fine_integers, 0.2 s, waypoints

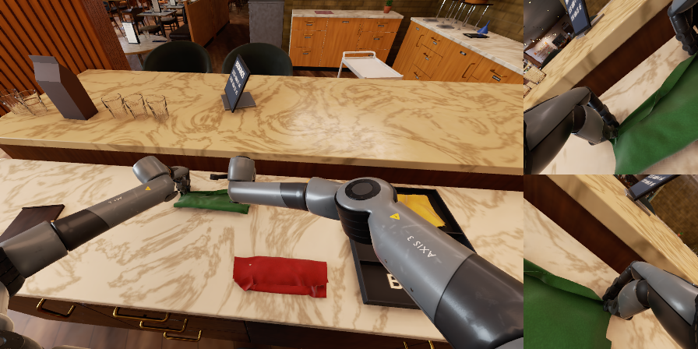R 652 128 22, -4 0 -100, 100 2 -4, 0, tips 16 39 124, 24 51 125, 6 51 125, -13 48 121. L 619 348 29, -2 1 -100, -100 -1 2, 0, tips 14 -39 124, 24 -49 124, 6 -50 125, -13 -48 121. Base. Head 6 46. Camera 131 8 644, 69 7 -72, 10 -100 0
65199,12765,2214,-21826,-22238,428,0,1571,3897,12379,2385,5141,12502,560,5149,12470,-1264,4787,12114,61885,34816,2884,22229,-22090,-240,0,1442,-3864,12406,2360,-4855,12429,560,-4991,12544,-1263,-4777,12084,0,0,0,982,7992

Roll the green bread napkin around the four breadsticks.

65337,12586,2093,-21868,-22253,471,11,1771,3997,12179,2485,5941,12602,560,5849,12370,-1364,6187,12214,61892,34935,2660,22244,-22088,-271,0,1742,-4064,12205,2460,-5555,12429,560,-5791,12543,-1363,-6077,12184,10,2,0,982,7992
